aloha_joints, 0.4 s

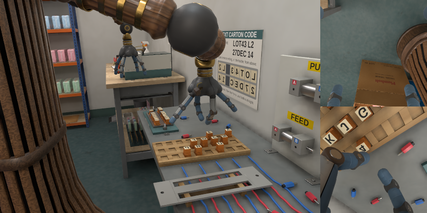R joints 18 67 -100 95 66 -83 -29, 587 73 919, 0 0 -100, -35 94 0, 27, tips 0 -23 179, 146 0 157, 0 24 178, -146 0 157. L joints 107 119 -142 115 106 -34 143, 211 743 1023, 0 0 -100, 93 -38 0, 195, tips 0 110 179, 110 0 179, 0 -110 179, -110 0 179. Torso joints 475. Base. Camera 413 -862 1271, -1 96 -30, 100 -1 -5
[1.865, 2.082, -2.477, 2.000, 1.854, -0.594, 2.487, 1.00, 0.000, 0.110, 0.179, 0.110, 0.000, 0.179, 0.000, -0.110, 0.179, -0.110, 0.000, 0.179, 0.311, 1.169, -1.745, 1.664, 1.147, -1.443, -0.509, 0.14, 0.000, -0.023, 0.179, 0.146, 0.000, 0.157, 0.000, 0.024, 0.178, -0.146, 0.000, 0.157, 0.475, 0.000, 0.000, 0.000]

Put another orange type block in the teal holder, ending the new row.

[1.865, 2.080, -2.478, 1.998, 1.853, -0.594, 2.487, 1.00, 0.000, 0.110, 0.179, 0.110, 0.000, 0.179, 0.000, -0.110, 0.179, -0.110, 0.000, 0.179, 0.339, 1.164, -1.781, 1.619, 1.144, -1.394, -0.658, 0.14, 0.000, -0.022, 0.178, 0.146, 0.000, 0.158, 0.000, 0.024, 0.179, -0.145, 0.000, 0.158, 0.476, 0.000, 0.000, 0.000]
